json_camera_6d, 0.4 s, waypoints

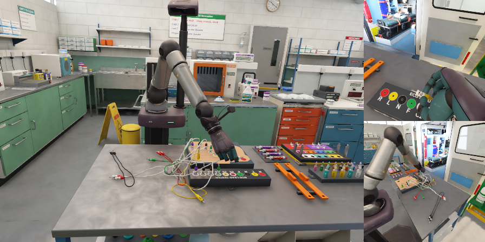R 214 158 877, 46 83 31, 10 30 -95, 0, tips 18 35 106, 19 56 108, 7 46 62, -10 43 56, -22 42 51. Base. Camera 506, 5 -95 -30
{"arm": {"position": [0.214, 0.158, 0.877], "rotation": [0.883, -0.465, -0.057, 0.098, 0.303, -0.948], "gripper": 0.000, "thumb": [0.018, 0.035, 0.106], "index": [0.019, 0.056, 0.108], "middle": [0.007, 0.046, 0.062], "ring": [-0.010, 0.043, 0.056], "little": [-0.022, 0.042, 0.051]}, "base": [0.000, 0.000, 0.000]}

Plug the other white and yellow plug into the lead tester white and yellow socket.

{"arm": {"position": [0.193, 0.156, 0.876], "rotation": [0.986, 0.002, 0.164, 0.156, 0.314, -0.937], "gripper": 0.000, "thumb": [0.020, 0.047, 0.100], "index": [0.022, 0.044, 0.101], "middle": [0.007, 0.046, 0.063], "ring": [-0.010, 0.044, 0.056], "little": [-0.021, 0.041, 0.052]}, "base": [0.000, 0.000, 0.000]}
